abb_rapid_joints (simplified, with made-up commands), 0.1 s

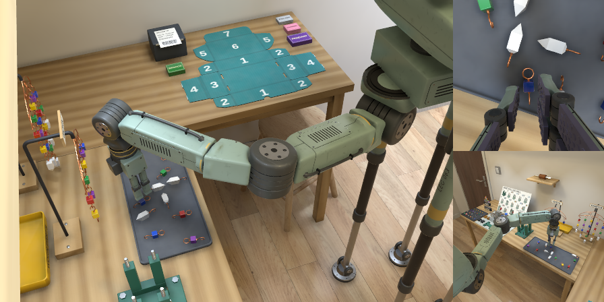R joints -25 100 91 71 -103 -94 -66, 822 -123 66, -6 -4 -100, -35 94 -1, 19. Torso joints 590. Base. Camera 813 715 983, -19 -68 -71, -95 30 -4
MoveAbsJ [-25.3,99.8,90.6,70.9,-103.5,-93.7,-66.2], v10, fine, tool0;
g_MoveTo 19.2;
Set_torso [589.9];
Set_base [0.0,0.0,0.0];

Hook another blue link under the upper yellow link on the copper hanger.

MoveAbsJ [-24.4,98.6,91.1,69.6,-103.8,-94.2,-68.7], v100, fine, tool0;
Set_base [-0.3,0.1,0.0];
